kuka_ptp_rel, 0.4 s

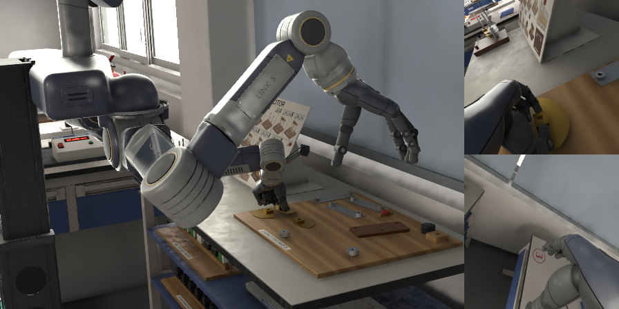R joints 90 91 -48 93 82 -96 14, 401 -492 359, 0 0 -100, 97 -26 0, 96, tips 15 -12 123, 21 106 124, 4 106 125, -13 107 122, -28 104 102. L joints 18 45 -51 67 -7 -100 117, 604 251 19, 30 0 -95, -1 -100 -1, 9, tips 18 -29 106, 18 -63 108, 7 -45 66, -10 -41 58, -21 -41 53. Torso joints 616. Base. Camera -241 -1439 651, 37 90 -24, 92 -39 -5

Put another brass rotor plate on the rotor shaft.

R: PTP_REL {A1 0.01, A2 0.05, A3 0.05, A4 0.05, A5 0.04, A6 -0.05, A7 0.06}
L: PTP_REL {A1 9.47, A2 2.12, A3 0.39, A4 9.96, A5 1.62, A6 -4.97, A7 -9.23}
L: GRIP(0.0)
L: SET_thumb({thumb_x 0.2, thumb_y -3.3, thumb_z -1.3})
L: SET_index({index_x 0.7, index_y 3.8, index_z -0.6})
L: SET_middle({middle_x 0.0, middle_y 0.0, middle_z -0.9})
L: SET_ring({ring_x -0.6, ring_y -1.5, ring_z -1.2})
L: SET_little({little_x -0.5, little_y -1.1, little_z -1.1})
